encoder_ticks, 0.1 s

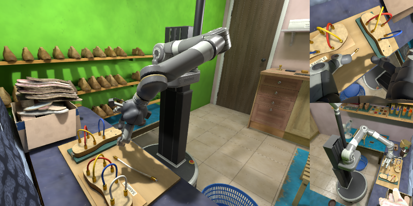R joints -87 77 -72 100 34 63 109, 559 233 141, 24 -44 -86, -56 -79 25, 51, tips 0 -38 160, 30 125 157, 0 36 162, -30 125 157. Torso joints 798. Base. Camera 861 732 498, -66 -66 -36, -71 70 3
1060,2924,1233,3188,2430,2766,3290,51,0,-38,160,30,125,157,0,36,162,-30,125,157,798,0,0,2048

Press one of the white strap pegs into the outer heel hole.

1027,3044,1203,3141,2447,2804,3482,51,0,-38,160,30,125,157,0,37,161,-30,124,157,798,0,0,2048
